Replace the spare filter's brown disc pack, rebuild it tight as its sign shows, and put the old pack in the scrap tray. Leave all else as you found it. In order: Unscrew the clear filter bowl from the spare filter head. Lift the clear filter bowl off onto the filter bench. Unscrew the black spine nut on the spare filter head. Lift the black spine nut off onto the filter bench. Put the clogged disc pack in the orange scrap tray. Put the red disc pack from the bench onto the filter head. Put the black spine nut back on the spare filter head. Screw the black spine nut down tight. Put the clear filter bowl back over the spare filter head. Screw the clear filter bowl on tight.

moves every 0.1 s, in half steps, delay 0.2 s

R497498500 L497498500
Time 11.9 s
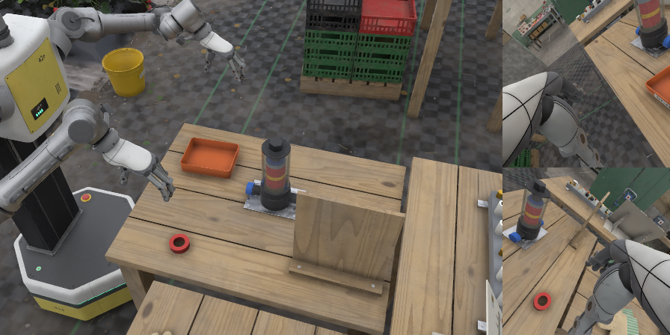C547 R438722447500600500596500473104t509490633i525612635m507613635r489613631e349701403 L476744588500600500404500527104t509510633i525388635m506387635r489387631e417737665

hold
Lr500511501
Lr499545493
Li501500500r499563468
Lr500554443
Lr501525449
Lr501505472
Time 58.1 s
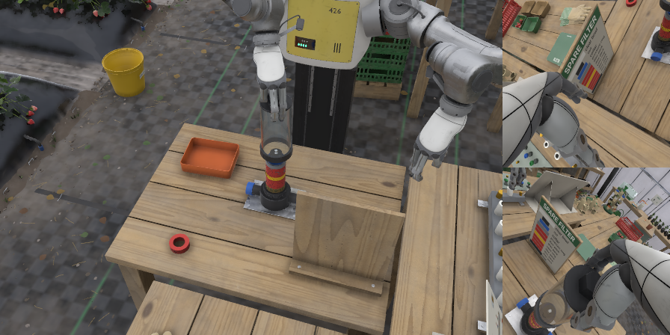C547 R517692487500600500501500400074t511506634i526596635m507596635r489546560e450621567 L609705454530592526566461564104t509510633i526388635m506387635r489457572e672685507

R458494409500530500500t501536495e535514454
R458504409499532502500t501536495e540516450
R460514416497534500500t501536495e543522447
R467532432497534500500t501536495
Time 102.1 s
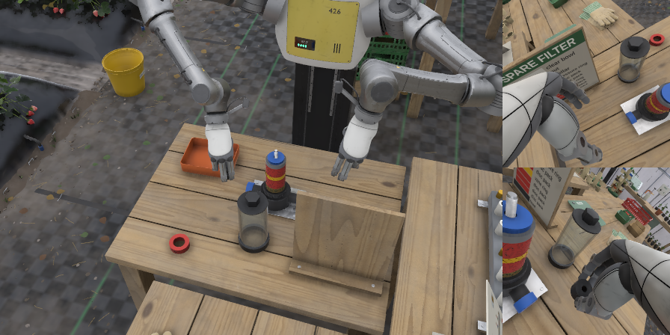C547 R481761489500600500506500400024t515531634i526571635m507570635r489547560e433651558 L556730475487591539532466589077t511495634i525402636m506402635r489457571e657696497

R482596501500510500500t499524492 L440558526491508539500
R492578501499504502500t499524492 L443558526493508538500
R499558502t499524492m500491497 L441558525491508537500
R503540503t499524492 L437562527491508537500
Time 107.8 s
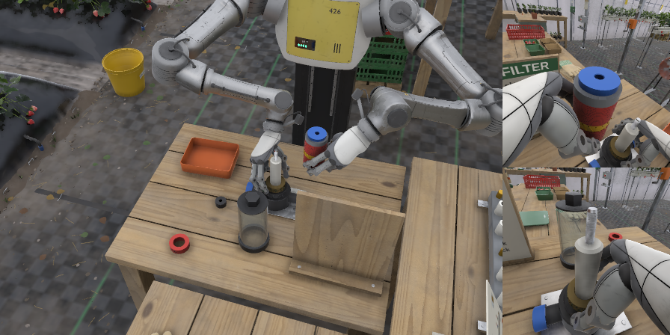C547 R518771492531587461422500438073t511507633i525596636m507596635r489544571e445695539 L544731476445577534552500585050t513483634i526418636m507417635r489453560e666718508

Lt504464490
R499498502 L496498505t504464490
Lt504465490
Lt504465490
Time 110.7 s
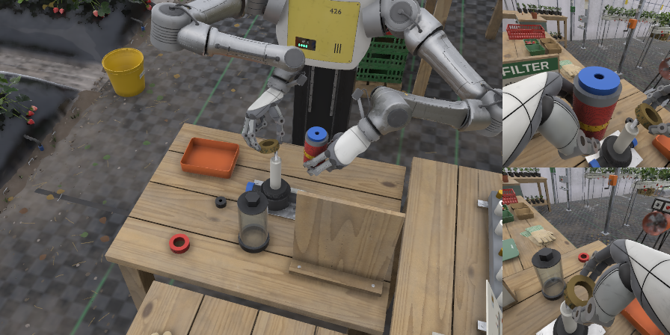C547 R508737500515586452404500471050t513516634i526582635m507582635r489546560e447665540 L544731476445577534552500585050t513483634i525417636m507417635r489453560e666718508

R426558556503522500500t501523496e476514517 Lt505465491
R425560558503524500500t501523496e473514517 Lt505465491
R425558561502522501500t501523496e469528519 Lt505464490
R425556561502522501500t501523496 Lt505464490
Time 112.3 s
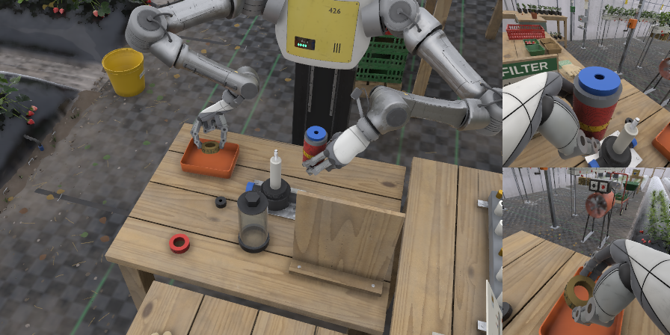C547 R467769530495587450401500511050t513516634i526582635m507582635r489547560e428679554 L543731476446577534552500585050t513483634i526418636m507417635r489453560e666718508

R493550505t500523496
R495562506t500523496
R498556506t500523496e509542489 Le497500497
R500542503t500523496
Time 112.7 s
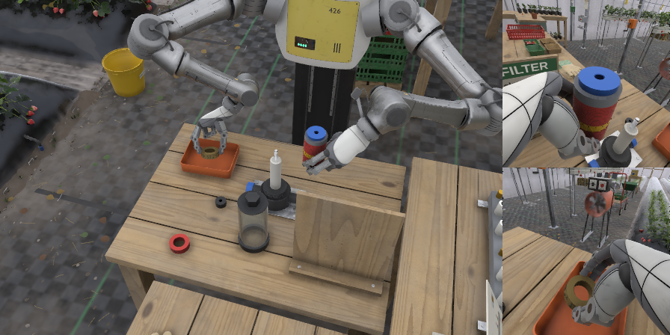C547 R466779530494586450401500512050t513516634i526582635m507582635r489547560e429687553 L544731476446577534552500585050t513483634i526418636m507417635r489453560e666718508

R502528501t500523496
R502522504t500523496
R500514503t500523496
Rt500523496
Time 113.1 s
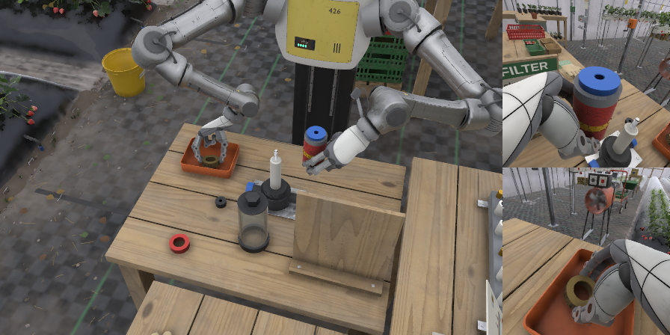C547 R466786530494586450401500512050t513516634i526582635m507582635r489547560e431693551 L544731476445577534552500585050t513483634i526418636m507417635r489453560e666718508

Rt500523496
R499502504t500523496
Rt500523496
Rt500512498i499494499m500496499
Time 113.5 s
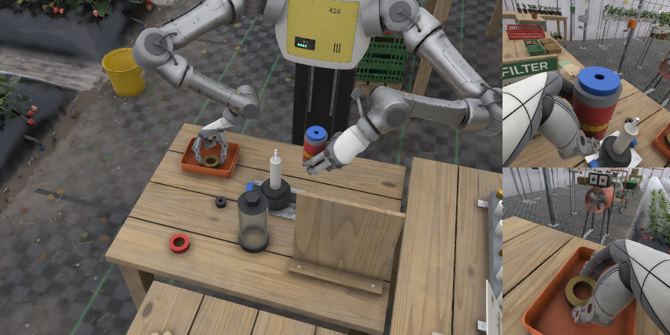C547 R466787530494586450401500512050t513516634i526582635m507582634r489547560e431693551 L544731476445577534552500585050t513483634i526418636m507417635r489453560e666718508

Rt500500501i500499500m500499500
Rt500499500i500501500m500501500
hold
Rt500500499i500501500
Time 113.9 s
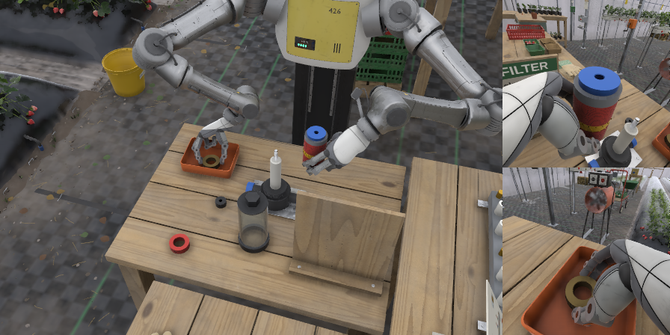C547 R466787530494586450401500512053t512513634i527583636m507583634r489547560e431694551 L544731476445577534552500585050t513483634i526418636m507417635r489453560e666718508

Ri500501500m500502501
R499484502t499496500i500505500m500506501
R499454502t499493500i499510500m500512501r500498505
R498428493t499493500i499510500m500511500r500497507
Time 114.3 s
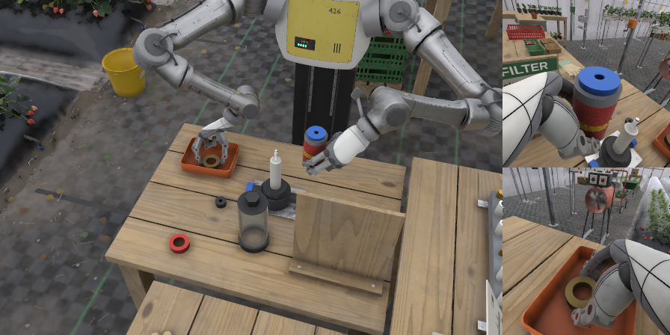C547 R466786530494586450401500512057t512512634i527585636m507585635r489547560e431693552 L544731476445577534552500585050t513483634i526418636m507417635r489453560e666718508

R494414475500498500500t499497500m500506500r500497507
R487430446500496500500r500499506
R478464418500494500500i500501500
R472490401500492500500r500500503e502468504
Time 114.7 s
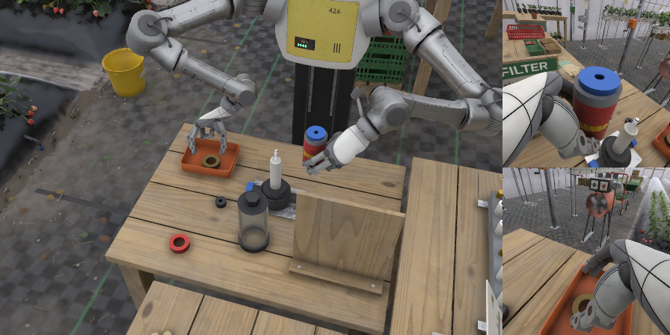C547 R464770524495587450401500510073t511506634i526595636m507595635r489543568e428678555 L544731476445577534552500585050t513483634i526418636m507417635r489453560e666718508

R473500393500492500500e507480495 L499498502
R473502393500492500500e510492490
R472500395497492500500e509498489
R472500398497492500500e513504484 Lt508464490m498518494
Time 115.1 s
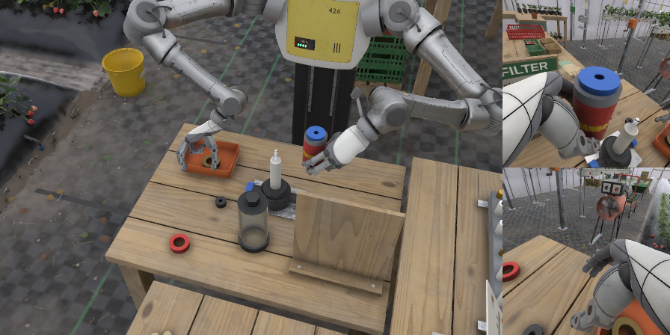C547 R458770501497587451400500505072t511506634i526595636m507595635r489543571e429673555 L543731476446577534552500585050t513483634i526418636m507417635r489453560e666718508

R472502398498492499500e515508481 Lt508464490
R473504396498490499500e518514478 Lt508464490
R473502396499490502500 Lt508464491m500518495
R475502410499494502500
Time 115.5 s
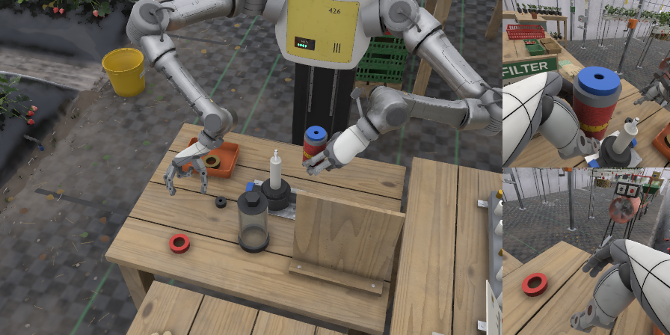C547 R452770477501587450400500498072t511506634i526595636m507595635r489543571e432674551 L543731476446577534552500585050t513483634i526418636m506417635r489453560e666718508

R483502432497496500500
R490500458497496500500
hold
R499500502
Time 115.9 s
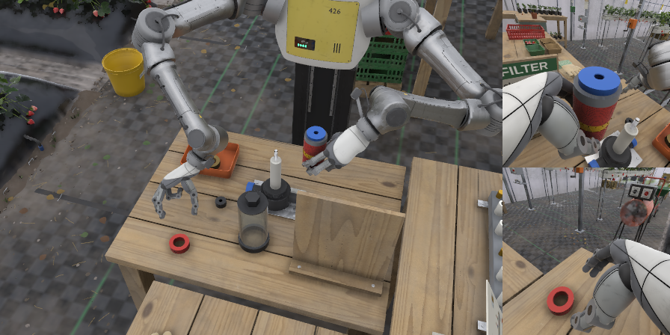C547 R448771461503587450400500494072t511506634i526595636m507595635r489543571e436677547 L543731476446577534552500585050t513483634i526418636m507417635r489453560e666718508

Lt508464490
Lt508464490
Lt508464490i498518496
Lt508464490
R502500501 Lt508464490
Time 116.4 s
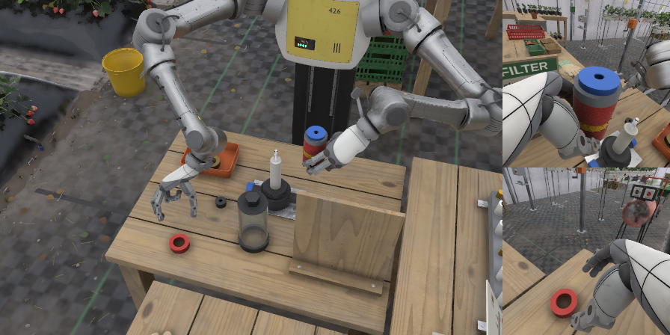C547 R448771461503587450400500494072t511506634i526595636m507595635r489543571e436677547 L543731476446577534552500585050t513483634i526418636m507417635r489453560e666718508

Lt508464490
Lt508464491
Lt508464491
Lt508464491
R500502500 Lt508464490
R500518490 Lt508464490
R499538476 Lt508464490
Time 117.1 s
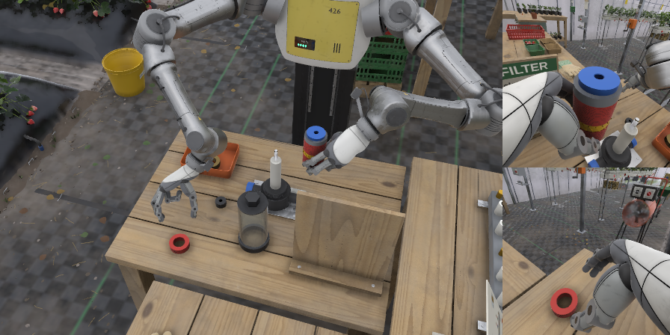C547 R448771461503586450400500494072t511506634i526595636m507595635r489543571e436678547 L543731476445577534552500585050t513483634i526418636m507417635r489453560e666718508

R500556464 Lt508464491
R502562463 Lt508464491
R501554470 Lt508464490
R501538480 Lt508464490
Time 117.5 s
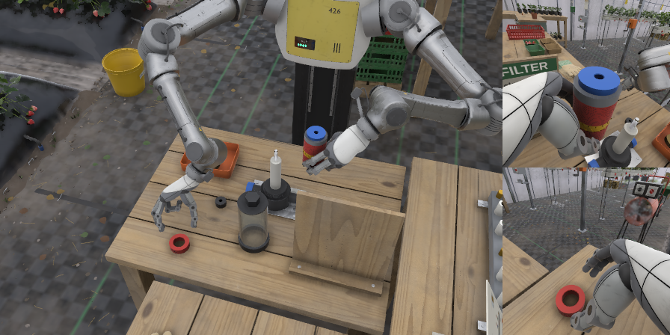C547 R448781455503587450400500494072t511506634i526595636m507595635r489543571e441688541 L543731476446577534552500585050t513483634i526418636m507417635r489453560e666718508

R501518493 Lt508464490
Lt508464491
Lt508464491
Lt508464491
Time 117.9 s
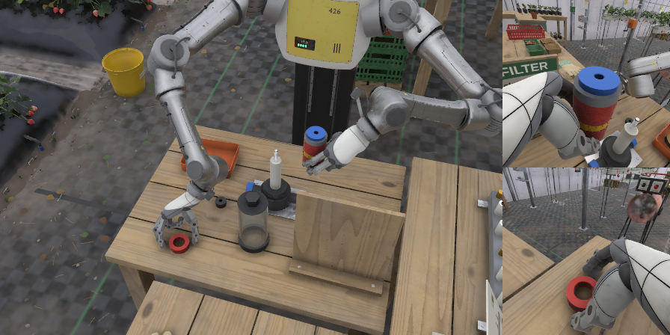C547 R448788451502587450400500494072t511506634i526595636m507595635r489543571e444692539 L544731476445577534552500585050t513483634i526418636m507417635r489453560e666718508

Rt500502500i500499500m499498500 Lt508464490
Rt501506500i500495500m499495500 Lt508464490
Rt501509500i500492500m499491500 Lt508464490
Rt502511500i500490500m500488500 Lt508464491
Rt502511500i500489500m500488500 Lt508464491
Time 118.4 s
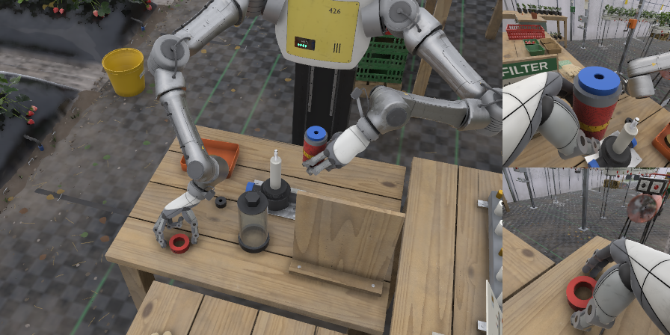C547 R448788451502587450400499494064t512511634i526590636m507592635r489543571e444692539 L544731476445577534552500585050t513483634i526418636m507417635r489453560e666718508

Rt500501500i500499500m500499500 Lt508464491
Rt500508499i500497499m499498499r500500498 Lt508464490
R500500500t501517498i499494499m499494499r500500497 Lt508464490
Rt501521496i499491498m499491498r500500497 Lt508464491
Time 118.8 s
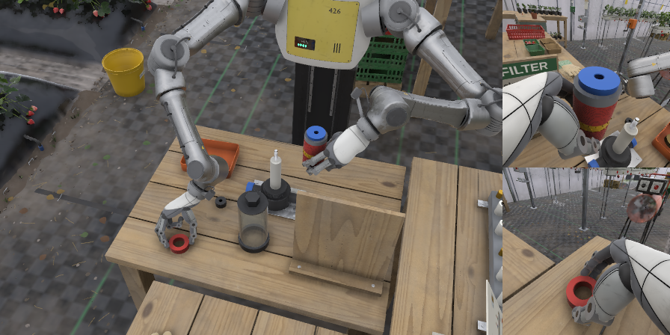C547 R448788451502587450400499494053t513516634i526585636m507586635r489543571e444692539 L544731476445577534552500585050t513483634i526418636m507417635r489453560e666718508

Rt501519497i499491499r500500497 Lt508464491
R500494503t501521496i499487498m500488498r500500497 Lt508464491
R502468504501498498500t501521496r500500497 Lt508464491
R505438509500496500500t501521496r500501497 Lt508464491
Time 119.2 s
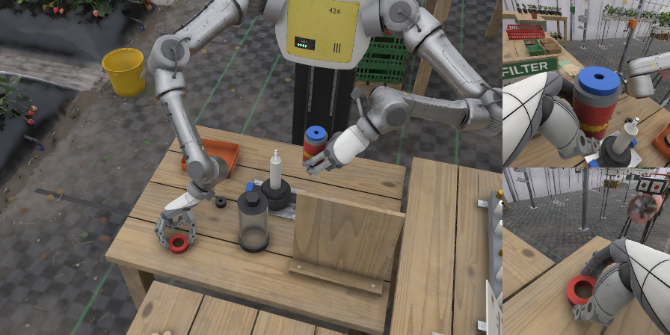C547 R448788451502587450400499494050t513519634i526585635m507585635r489543567e444692539 L543731476445577534552500585050t513483634i526418636m507417635r489453560e666718508

R516420531498494499500t501521496i499488499r500501497 Lt508464490
R528416551500492500500t501521496r500501497 Lt508464490
R538424567500492500500t501521496r500501497e475434528 Lt508464491
R547434576501494498500t501521496e481438526 Lt508464491
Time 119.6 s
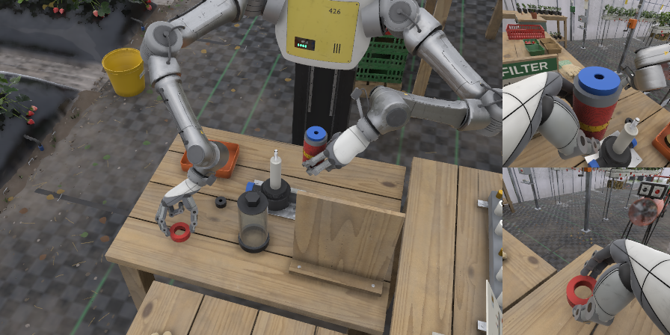C547 R452773456505586450401499490050t513518634i526584636m507585635r489545563e438680544 L543731476445577534552500585050t513483634i526418636m507417635r489453560e666718508

R551440577501494498500t501521496r500501498 Lt508464491
R555440575500492500500t501522496r500502499 Lt508464491
R563436569502492501500t501522496 Lt508464491
R570436559503492500500t501522496 Lt508464491
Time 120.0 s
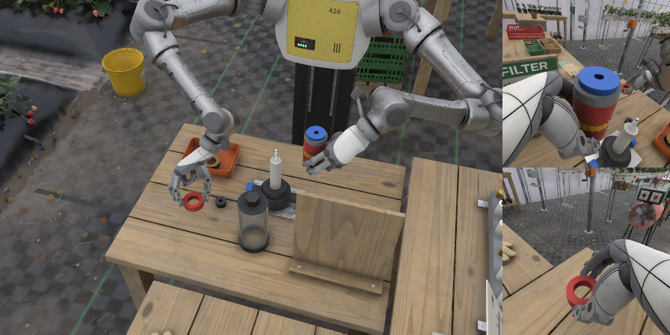C547 R463759472508586450401500484050t513518634i526584636m507585635r489546560e434667550 L543731476445577534552500585050t513483634i526418636m507417635r489453560e666718508

R578436547501492498500t501522496 Lt509464491
R584438537501492498500t501522496 Lt509464491
R589438523502492501500t501522496 Lt509464491
R593438516502492501500t501522496e552462470 Lt509464491
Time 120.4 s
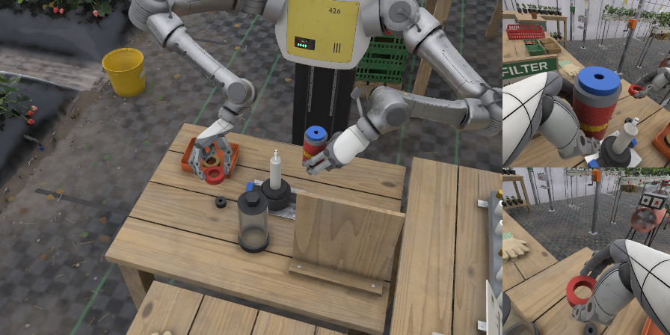C547 R480745483511586451402500478050t513518634i526584636m507585635r489547560e438658550 L543731476446577534552500585050t513483634i526418636m507417635r489453560e666718508

R595440513501492498500t501522496e557462471 Lt509464491
R596444511501494498500t501522496 Lt509464491
R596458521500494500500t501522496m500490498 Lt509464491
R591474530500492500500t501522496 Lt509464491
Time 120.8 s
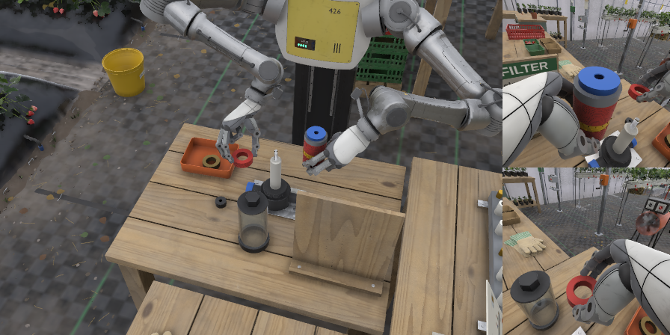C547 R500732485513587452404500473050t513518634i526584636m507585635r489547560e450649544 L544731476446577534552500585050t513483634i526418636m507417635r489453560e666718508

R573490531498492499500t501522496 Lt509464491
R551500529t501522496 Lt509464491
R526502519t501522496 Lt509464491
Rt501522496 Lt509464491
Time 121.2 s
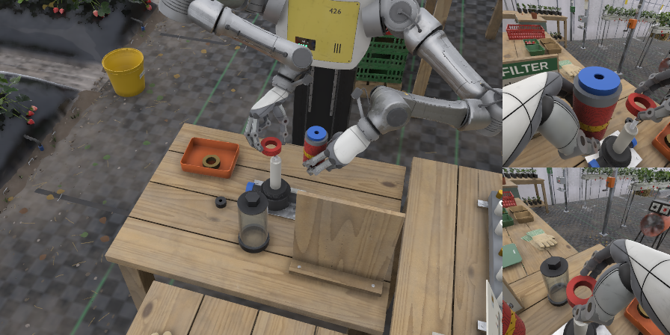C547 R517729491515586452405499469050t513518634i526584636m507585635r489547560e462647538 L544731476445577534552500585050t513483634i526418636m507417635r489453560e666718508

Rt501522496 Lt509464491
Rt501522496i498488498 Lt509464491
Rt501522496 Lt509464491
Rt501522496 Lt509464491
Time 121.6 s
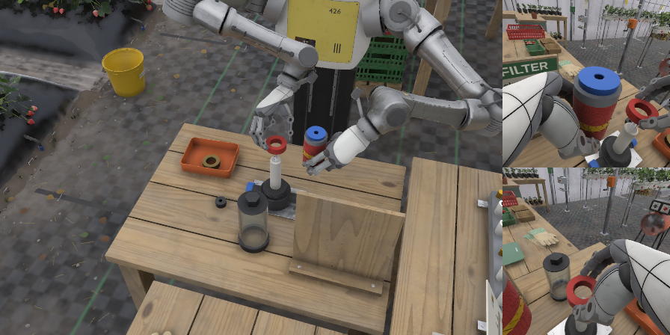C547 R518730492516586452405500469050t513518634i526584636m507585635r489547560e462648537 L544731476445577534552500585050t513483634i526418636m507417635r489453560e666718508

Rt501522496 Lt509464491
R497498503t501522496 Lt509464491
Rt501522496 Lt509464491
Rt501522496 Lt509464491
R499498504t501522496 Lt509464491
Rt501522496 Lt509464491m499518494
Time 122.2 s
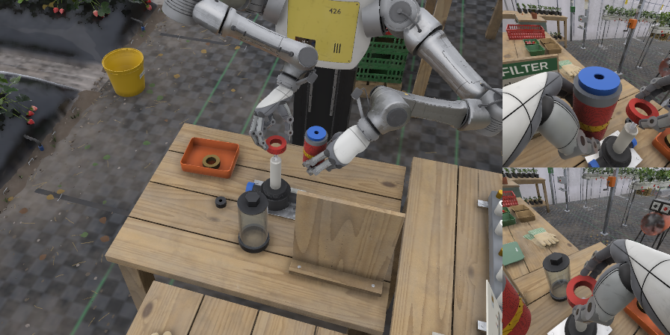C547 R518730492516586452405500469050t513518634i526584636m507585635r489547560e462648537 L544731476445577534552500585050t513483634i526418636m507417635r489453560e666718508

R499512504t501522496 Lt509464491
R498538506t501522496 Lt509464491i498518496
R498552506t501522496 Lt509464491
R499548504t501522496 Lt509464491
R500542503t501522496 Lt509464491
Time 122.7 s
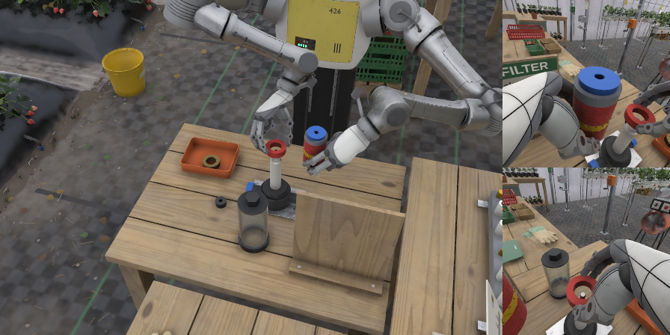C547 R518737492516586452405500469050t513518634i526584636m507585635r489547560e463652535 L544731476445577534552500585050t513483634i525418636m506417635r489453560e666718508

R499536504t501522496 Lt509464491
R499542504t501522496 Lt509464491
R497558503t501522496e511540483 Lt509464491
R497572503t501522496 Lt509464491
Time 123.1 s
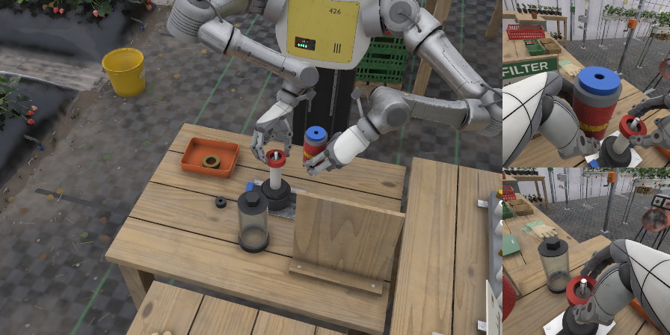C547 R518746492516586452405500469050t513518634i526584636m507585635r489547560e465659531 L544731476445577534552500585050t513483634i525418636m506417635r489453560e666718508

R499578504t501522496 Lt509464491
R499572504t501522496 Lt508464491
R497558503t501522496 Lt508464491
R499544504t501522496 Lt508464491
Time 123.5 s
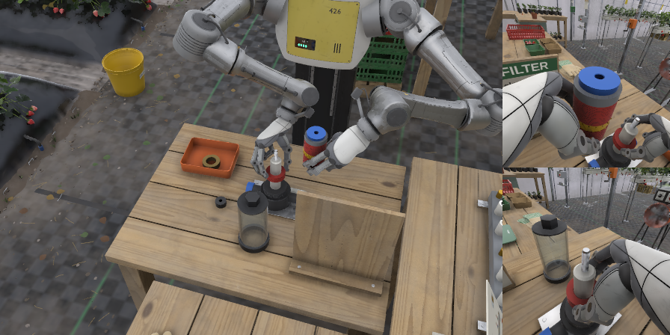C547 R518763492516586452405500469050t513518634i526584636m507585635r489547560e468671527 L544731476445577534552500585050t513483634i525418636m506417635r489453560e666718508

R497530503t501522496 Lt508464491
R497516503t501522496 Lt508464491
R499506504t501522496 Lt508464491
Rt501522496 Lt508464491
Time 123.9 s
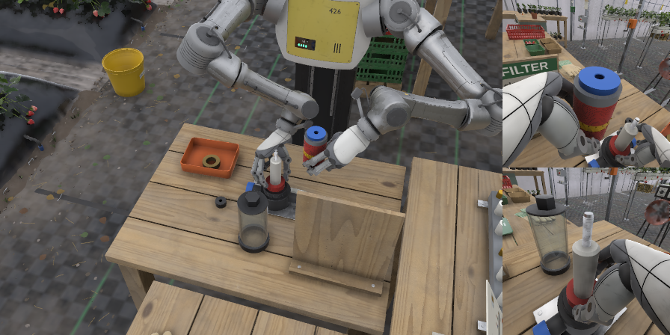C547 R518771492516586452405500469050t513518634i526584636m507585635r489547560e469677526 L544731476445577534552500585050t513483634i525418636m506417635r489453560e666718508

Rt501522496 Lt508464491
Rt501522496 Lt508464491
Rt500511498i499494499m500495499 Lt508464491
Rt500501500i500500501m500499500 Lt508464491
R499500502t500499500i500501500m500501500 Lt508464491
hold
Rt500500499i500501499m500502500 L488498508
Rt500499500i500501500 L468498520
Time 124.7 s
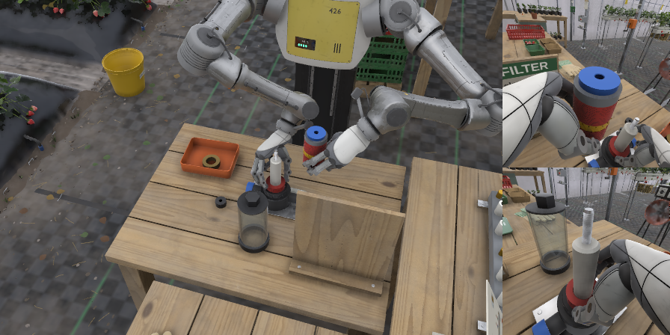C547 R518771492515586452405500469053t513516634i526585636m508586635r489547560e469677526 L544731476445577534552500585050t513483634i525418636m506417635r489453560e666718508

R495490509t499496500i500505500m500506500 L452496531
R491472521t499491500i500508500m499511501r500498505 L446496536
R486460540i500508500r500499505 L443496536
R481458559t499495500m499504500r500499506 L444496537499500502500
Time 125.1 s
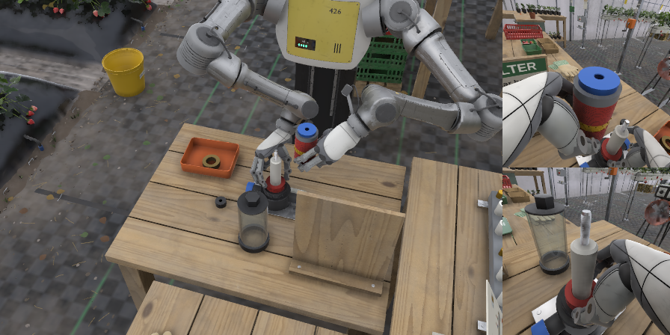C547 R517768494515586452405500469063t512512634i526590636m508592635r489547561e468675527 L535731482446577534552499585050t513483634i525418636m506417635r489453560e658722505

R476466571m500499500r500499505 L446502536
R474478574r500498505 L450508534
R476486565502498501500m500499500r500498504 L457520527
R481490552 L472534519
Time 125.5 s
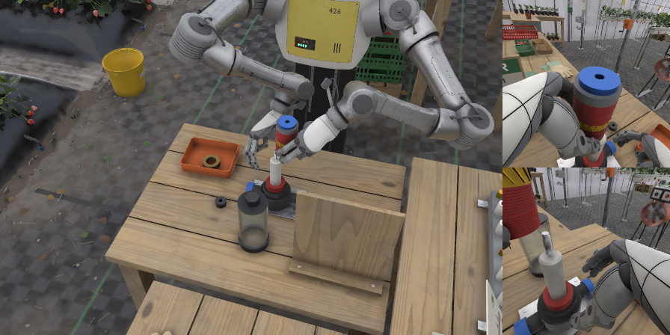C547 R513761508516586452405500469072t511507634i526595636m507595635r489544569e464670529 L523732489445577533552500585050t513483634i525418636m506417635r489453560e647727501

R489494532 L486542511
L496540505
L500528503
L500512503
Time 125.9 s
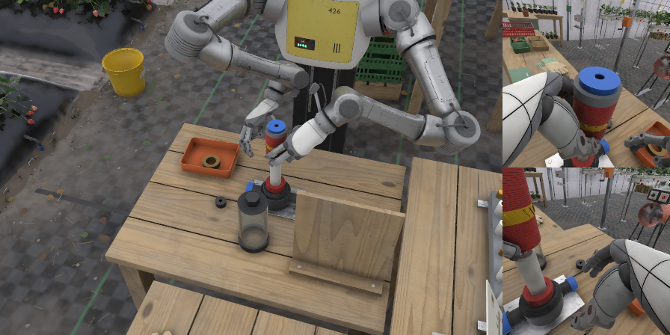C547 R510760516516587453405500468072t511507634i526595636m507595635r489543571e462670530 L519740491445577533552500585050t513483634i525418636m506417635r489453560e643734504

hold
hold
L500498503
R500498503 L502500501
L502504501
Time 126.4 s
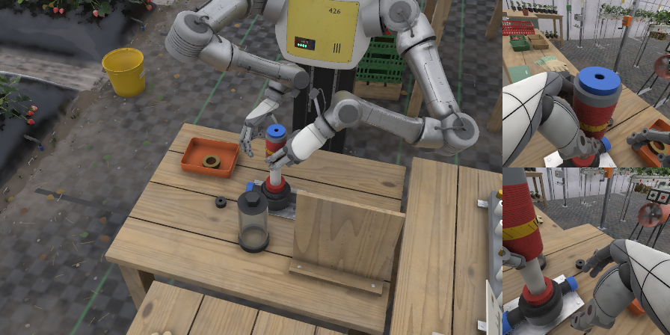C547 R510760515516587453405500468072t511507634i526595636m507595635r489543571e462670530 L519742491445577533552500585050t513483634i525418636m506417635r489453560e643736504

L500504503
L500506503
R499498502 L500506503
R488488493503490503500 L499506502
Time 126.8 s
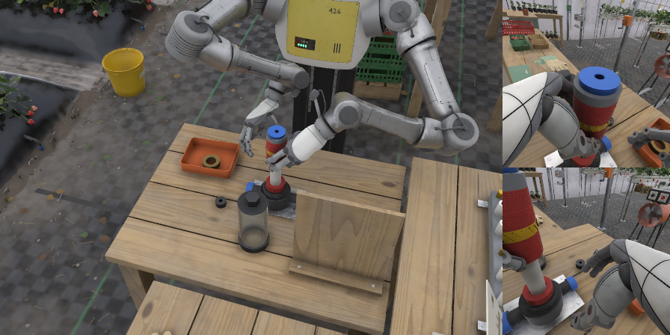C547 R510760515516587453405500468072t511507634i526595636m507595635r489543571e462670530 L519744491445577533552500585050t513483634i525418636m506417635r489453560e644737505

R475476483507480503500 L499508502
R466468475511472506500e445430549 L499516504
R461466471512468507500e442426559 L499524504
R460466470511466509500 L500526503
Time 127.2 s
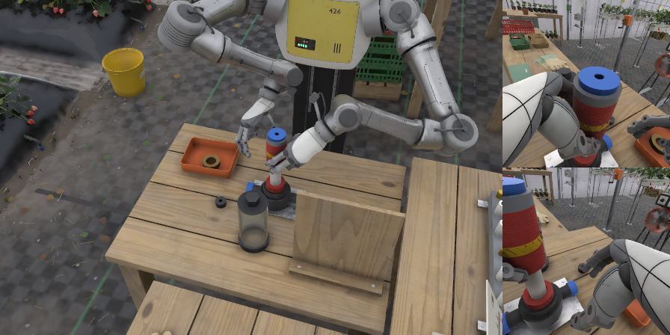C547 R506756512519589460411499455072t511507634i526595636m507595635r489543571e455660536 L519747491445577534552500585050t513483634i525418636m506417635r489453560e644738506

R461468469511466509500 L500528503
R463476470511466509500 L500526503
R464486471510466510500 L500526503
R466498472510466510500 L500526503
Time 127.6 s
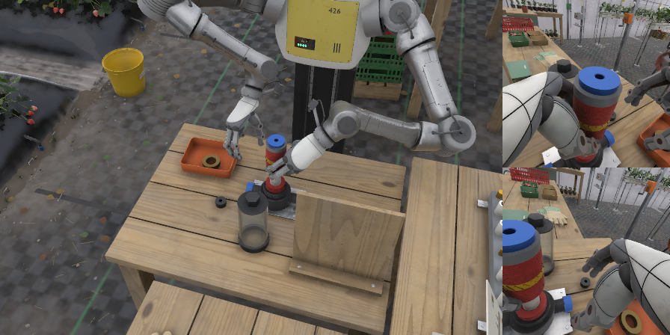C547 R497750505522594473425498434072t511507634i526595636m507595635r489543571e443648550 L519753491445577533552500585050t513483634i525418636m506417635r489453560e644742509

R469506472508466512500 L500522503
R469516475507466513500 L500512503e502500501
R469526475507466513500
R472534475506466512500e502506494
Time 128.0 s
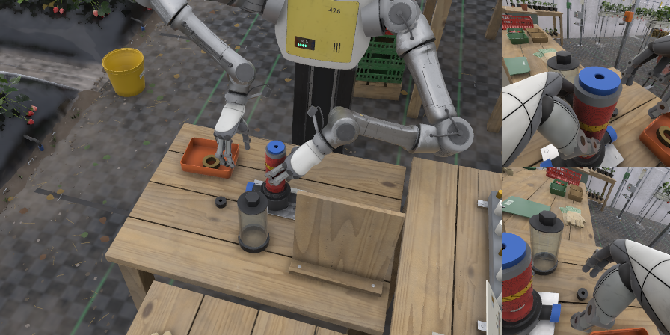C547 R490752499519597486445498416072t511507634i526595636m507595635r489543571e438645557 L519758491445577533552500585050t513483634i525418636m506417635r489453560e645744511

R473540476504468514500
R475542477504468514500
R475544480504466514500
R474544479504466514500e498530486
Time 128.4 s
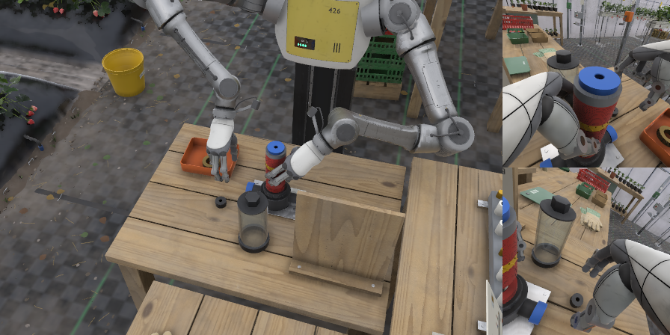C547 R483761494511599494469498405072t511507634i526595636m507595635r489543571e439647555 L519758491445577533552500585050t513483634i525418636m506417635r489453560e645744511

R475542480504468514500e488542490
R480534484504474511500e488536493
R484524487502480507500e498524490
R492512494e501514493
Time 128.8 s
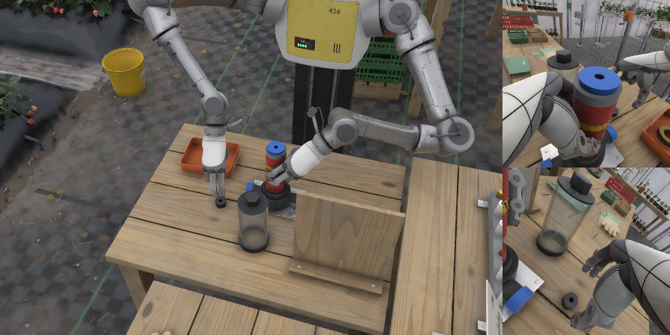C547 R477771489502600500493500400072t511507634i526595636m507595635r489543571e437653553 L519758491445577533552500585050t513483634i525418636m506417635r489453560e645744511

R500502500499498502500e502506494
Re504502495
hold
Rt500502500i499499500m500498500
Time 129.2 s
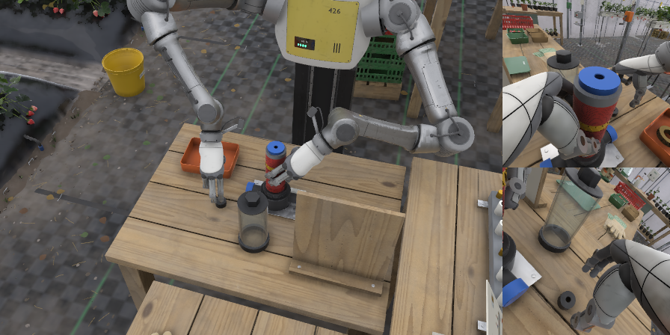C547 R476772488500600500497500400072t511507634i526595636m507595635r489543571e437655552 L519758491445577533552500585050t513483634i525418636m506417635r489453560e645744511

Rt501505500i499495500m500495500 L502498501
R500498503t501508500i500492500m500492500 L502500501
Rt502510500i500490500m500490500 L502504501
R500502503t500501500i500499500m500499500 L502508501
R502518501t500506500i500498500m500497500 L502510501
